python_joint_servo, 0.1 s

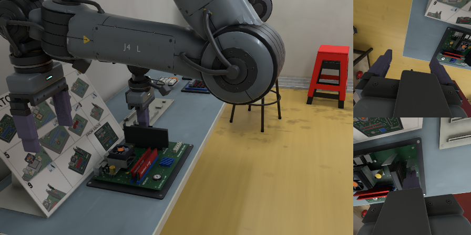R joints -31 15 -20 109 -7 -74 35, 199 -175 73, 0 0 -100, -5 -100 0, 0. L joints -38 6 -5 142 7 -103 0, 212 242 265, 0 0 -100, 0 -100 0, 94. Torso joints 714. Base. Camera -187 721 550, 27 -86 -42, -96 -27 -5
right.servo_j([-0.542, 0.267, -0.357, 1.897, -0.120, -1.296, 0.602])
right.gripper.move(0.000)
left.servo_j([-0.669, 0.099, -0.079, 2.472, 0.128, -1.799, -0.001])
left.gripper.move(0.094)
torso.move(0.714)
base.move(0.000, 0.000, 0.000)

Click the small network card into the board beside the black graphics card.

right.servo_j([-0.528, 0.270, -0.372, 1.865, -0.108, -1.276, 0.606])
left.servo_j([-0.668, 0.099, -0.077, 2.473, 0.128, -1.801, -0.004])
